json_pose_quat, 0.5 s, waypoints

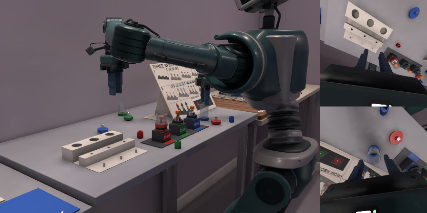R 390 -241 91, 0 0 -100, -71 70 -1, 58. L 420 320 217, 0 0 -100, 26 -97 0, 31. Base. Camera -346 1084 406, 59 -78 -22, -80 -60 0
{"right": {"position": [0.390, -0.241, 0.091], "rotation": [0.001, -0.384, 0.923, -0.003], "gripper": 0.058}, "left": {"position": [0.420, 0.320, 0.217], "rotation": [0.001, -0.991, -0.131, 0.000], "gripper": 0.031}, "base": [0.000, 0.000, 0.000]}

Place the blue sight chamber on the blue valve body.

{"right": {"position": [0.390, -0.240, 0.057], "rotation": [0.001, -0.384, 0.923, -0.002]}}
